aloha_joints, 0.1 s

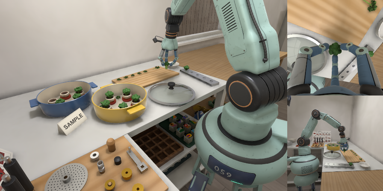R joints 127 27 103 14 47 69, -326 -438 116, -10 -17 -98, -91 41 2, 34, tips 0 -26 146, 21 12 146, -22 12 147. Torso joints 154. Base. Camera 481 -28 395, -71 -52 -48, -57 82 -4
[2.210, 0.467, 1.793, 0.247, 0.820, 1.202, 0.24, 0.000, -0.026, 0.146, 0.021, 0.012, 0.146, -0.022, 0.012, 0.147, 0.154, 0.000, 0.000, 0.000]

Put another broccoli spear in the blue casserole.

[2.119, 0.451, 1.797, 0.285, 0.814, 1.185, 0.13, 0.000, -0.022, 0.145, 0.017, 0.010, 0.145, -0.017, 0.008, 0.145, 0.154, 0.000, 0.000, 0.000]
